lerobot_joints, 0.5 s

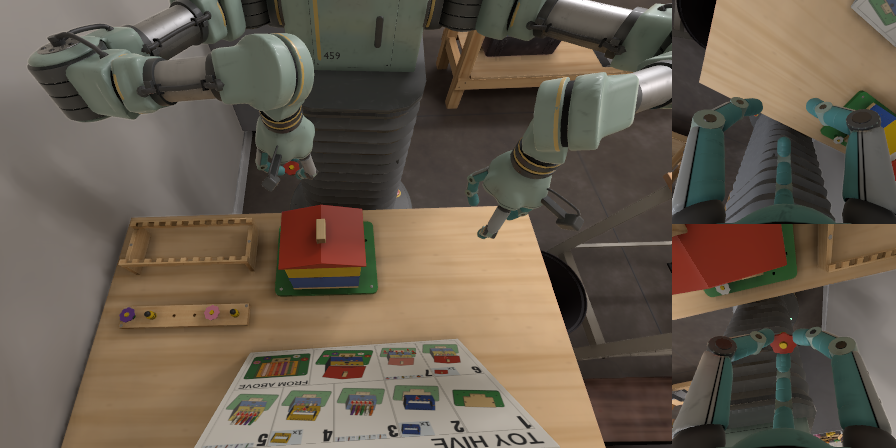R joints 100 28 -83 117 -111 126 -6, 363 -102 212, -16 -9 -98, -58 -80 16, 25, tips 0 -21 147, 18 10 146, -17 9 146. L joints 103 53 -91 115 -119 117 -1, 436 261 189, 0 1 -100, 92 -40 0, 57, tips 0 37 147, 31 -18 146, -32 -18 147. Torso joints 319. Base. Camera 734 23 705, -46 -6 -89, -7 100 -3
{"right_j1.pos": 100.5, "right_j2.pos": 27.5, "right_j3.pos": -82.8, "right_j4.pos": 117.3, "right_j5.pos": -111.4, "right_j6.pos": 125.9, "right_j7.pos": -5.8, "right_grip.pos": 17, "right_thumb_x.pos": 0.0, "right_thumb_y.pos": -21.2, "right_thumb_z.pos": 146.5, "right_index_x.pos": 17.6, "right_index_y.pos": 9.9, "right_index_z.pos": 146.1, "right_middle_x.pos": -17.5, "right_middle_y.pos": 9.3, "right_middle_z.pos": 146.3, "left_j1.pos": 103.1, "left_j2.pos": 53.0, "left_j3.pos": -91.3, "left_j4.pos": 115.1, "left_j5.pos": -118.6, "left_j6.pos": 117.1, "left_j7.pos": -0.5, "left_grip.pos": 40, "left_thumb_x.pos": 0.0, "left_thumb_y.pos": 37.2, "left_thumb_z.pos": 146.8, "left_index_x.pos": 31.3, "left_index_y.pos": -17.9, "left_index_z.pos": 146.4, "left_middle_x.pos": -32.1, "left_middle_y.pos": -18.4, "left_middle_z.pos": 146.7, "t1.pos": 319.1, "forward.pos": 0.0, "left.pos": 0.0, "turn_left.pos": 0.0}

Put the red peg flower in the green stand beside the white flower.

{"right_j1.pos": 103.6, "right_j2.pos": 15.8, "right_j3.pos": -86.2, "right_j4.pos": 113.4, "right_j5.pos": -110.1, "right_j6.pos": 123.6, "right_j7.pos": -23.2, "right_grip.pos": 7, "right_thumb_x.pos": 0.0, "right_thumb_y.pos": -18.7, "right_thumb_z.pos": 145.6, "right_index_x.pos": 15.1, "right_index_y.pos": 8.2, "right_index_z.pos": 145.1, "right_middle_x.pos": -13.6, "right_middle_y.pos": 7.4, "right_middle_z.pos": 145.2, "left_j1.pos": 103.1, "left_j2.pos": 53.1, "left_j3.pos": -91.2, "left_j4.pos": 115.1, "left_j5.pos": -118.5, "left_j6.pos": 117.1, "left_j7.pos": -0.5, "left_grip.pos": 40, "left_thumb_x.pos": 0.0, "left_thumb_y.pos": 37.0, "left_thumb_z.pos": 146.8, "left_index_x.pos": 31.9, "left_index_y.pos": -17.8, "left_index_z.pos": 146.4, "left_middle_x.pos": -32.0, "left_middle_y.pos": -18.2, "left_middle_z.pos": 146.7, "t1.pos": 319.1, "forward.pos": 0.0, "left.pos": 0.0, "turn_left.pos": 0.0}
